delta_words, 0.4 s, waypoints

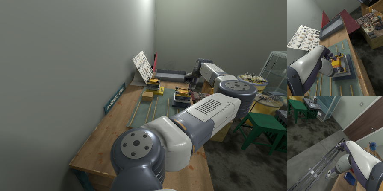R 570 277 -19, 0 100 0, 99 0 12, 96, tips 15 -12 123, 21 106 124, 4 106 125, -13 107 122, -28 104 102. L 335 388 744, 1 100 3, 5 3 -100, 15, tips 15 -26 125, 15 -68 125, 6 -43 74, -10 -40 66, -21 -39 59. Base. Head 83 31. Camera 551, 0 52 85, 100 0 0

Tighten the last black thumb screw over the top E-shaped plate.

R left 1 up 1 tipaway 0 L left 4 down 16 near 18 tipaway 0 close 1t500500500i500501500m501500500r499500500l500500500 B500500500
